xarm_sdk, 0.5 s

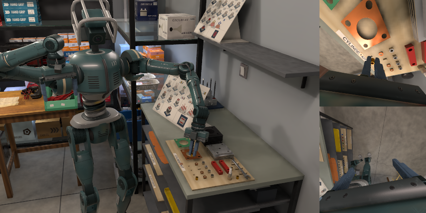R 360 -299 418, 0 0 -100, 0 -100 0, 110. L 575 244 65, 13 -29 -95, 90 43 -1, 11. Base. Camera 1479 -597 842, -75 53 -40, 57 82 1
right.set_servo_cartesian([359.8, -298.5, 418.0, -180.0, 0.1, 0.0])
right.set_gripper_position(850)
left.set_servo_cartesian([575.0, 243.8, 65.0, -179.3, 18.7, 115.6])
left.set_gripper_position(85)
base.move(0.0, 0.0, 0.0)

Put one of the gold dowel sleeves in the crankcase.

right.set_servo_cartesian([359.5, -298.3, 417.6, -180.0, 0.1, 0.0])
left.set_servo_cartesian([520.7, 368.8, 112.1, -174.1, 15.7, 133.7])
left.set_gripper_position(67)
base.move(-0.1, 0.0, 0.0)
